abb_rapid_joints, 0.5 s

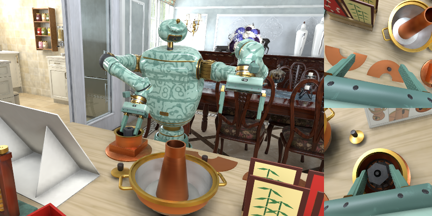R joints 110 2 -110 80 -139 78 -113, 633 35 870, 57 1 -82, 1 -100 0, 55. L joints 101 56 -62 71 114 -116 53, 635 461 1023, 35 0 -94, 5 -100 2, 110. Torso joints 222. Base. Camera 1391 497 1234, -89 -37 -28, -40 92 5
T_ROB_R: MoveAbsJ [110.2,1.9,-110.2,80.1,-138.8,78.3,-113.5], vmax, fine, tool0;
T_ROB_R: g_MoveTo 55.2;
T_ROB_L: MoveAbsJ [101.4,56.5,-62.4,71.0,113.9,-115.6,52.5], vmax, fine, tool0;
T_ROB_L: g_MoveTo 110.0;
Set_torso [222.0];
Set_base [0.0,0.0,0.0];

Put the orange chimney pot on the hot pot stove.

T_ROB_R: MoveAbsJ [116.8,3.1,-106.0,80.8,-133.8,83.4,-120.1], vmax, fine, tool0;
T_ROB_L: MoveAbsJ [101.3,56.3,-62.4,70.6,113.8,-115.4,52.3], vmax, fine, tool0;
Set_torso [222.9];
Set_base [0.0,0.1,0.0];
